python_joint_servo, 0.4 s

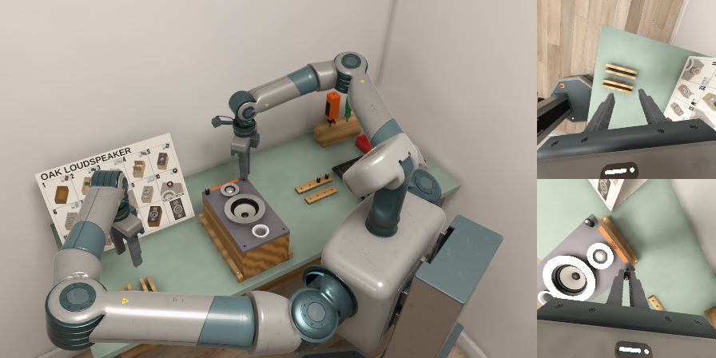R joints 113 33 -109 103 -73 80 41, 593 -156 978, 0 0 -100, 42 -91 0, 12. L joints 112 49 -107 102 -76 87 -37, 600 304 987, 0 0 -100, 100 5 0, 56. Torso joints 635. Base. Camera -170 681 1990, 46 -58 -68, -77 -64 2
right.servo_j([1.966, 0.577, -1.896, 1.799, -1.272, 1.403, 0.708])
right.gripper.move(0.012)
left.servo_j([1.961, 0.857, -1.869, 1.781, -1.330, 1.517, -0.641])
left.gripper.move(0.056)
torso.move(0.635)
base.move(0.000, 0.000, 0.000)

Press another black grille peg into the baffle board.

right.servo_j([1.963, 0.583, -1.897, 1.804, -1.278, 1.399, 0.707])
right.gripper.move(0.000)
